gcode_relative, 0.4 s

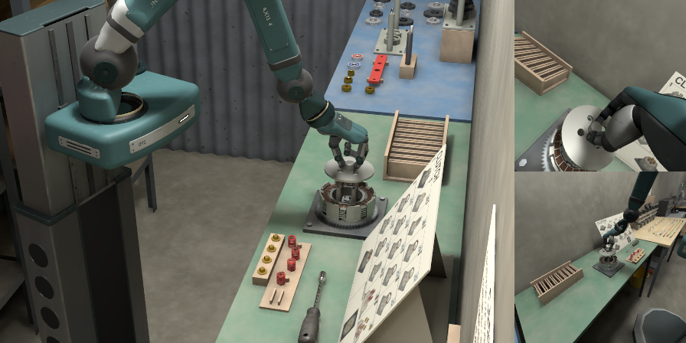R 445 312 142, -7 17 -98, 93 38 0, 7, tips 16 32 124, 15 63 125, 7 44 63. Base. Camera 1182 -1097 1041, -50 71 -50, 83 56 -2

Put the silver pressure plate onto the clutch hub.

G91 G1 X0.2 Y-0.2 Z-24.3 A-0.1 B0.1 C-0.1 S0.0
